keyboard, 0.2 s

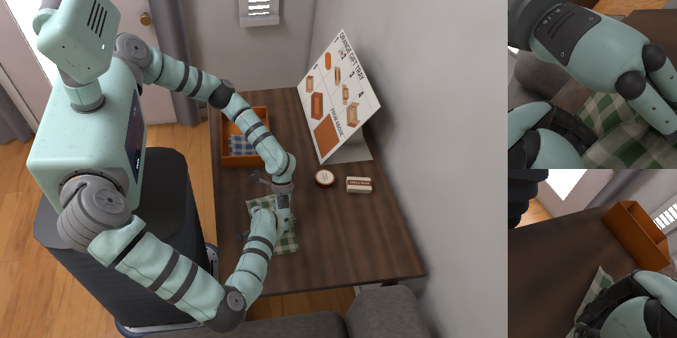R 0 1051 580, 0 100 1, -16 -1 99, 0, tips 14 35 102, 18 46 104, 4 48 104. L 74 1049 588, 0 100 -1, -16 1 99, 20, tips 13 -24 103, 17 -57 105, 4 -58 105. Base. Camera 1063, -1 79 61, 100 1 0

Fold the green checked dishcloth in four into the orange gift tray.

L> z6
